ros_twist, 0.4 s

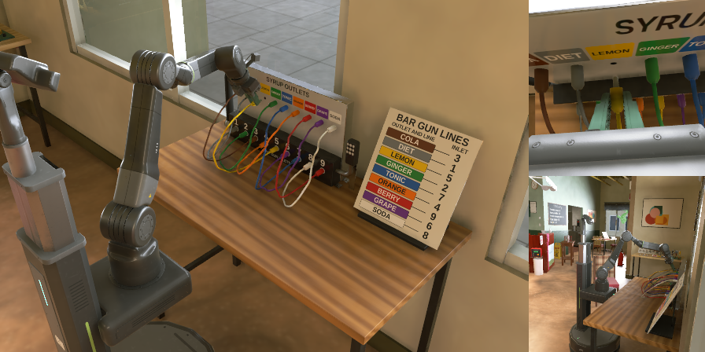R 723 158 210, 50 0 -87, -1 -100 0, 16. Base. Camera -513 -1095 1061, 59 58 -56, 70 -72 0

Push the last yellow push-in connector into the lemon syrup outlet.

twist: {linear: {x: 0.012, y: 0.000, z: 0.001}, angular: {x: 0.00, y: 0.00, z: 0.02}}
gripper: {position: 0.000}
cmd_vel: {linear: {x: 0.000, y: 0.000}, angular: {z: 0.000}}
